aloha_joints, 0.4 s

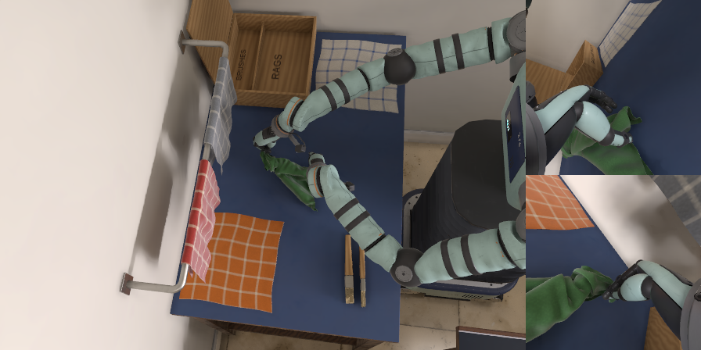R joints 75 12 -46 39 54 -64 48, 699 -37 70, 0 0 -100, 98 17 0, 0, tips 9 41 104, 17 33 101, 1 48 108. L joints 56 24 -41 77 84 -75 -16, 554 12 45, 12 2 -99, -20 98 0, 49, tips 13 -8 105, 17 -70 106, 4 -70 105. Torso joints 236. Base. Camera 519 560 1364, 13 -37 -92, -99 -12 -9
[0.971, 0.412, -0.723, 1.337, 1.474, -1.303, -0.286, 0.61, 0.013, -0.008, 0.105, 0.017, -0.070, 0.106, 0.004, -0.070, 0.105, 1.318, 0.216, -0.811, 0.679, 0.951, -1.114, 0.835, 0.00, 0.009, 0.041, 0.104, 0.017, 0.033, 0.101, 0.001, 0.048, 0.108, 0.236, 0.000, 0.000, 0.000]

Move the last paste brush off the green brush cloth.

[0.966, 0.378, -0.723, 1.254, 1.477, -1.264, -0.401, 0.62, 0.013, -0.008, 0.105, 0.017, -0.070, 0.106, 0.004, -0.070, 0.105, 1.318, 0.216, -0.811, 0.679, 0.951, -1.115, 0.835, 0.00, 0.016, 0.070, 0.088, 0.015, 0.021, 0.094, 0.004, 0.030, 0.099, 0.236, 0.000, 0.000, 0.000]
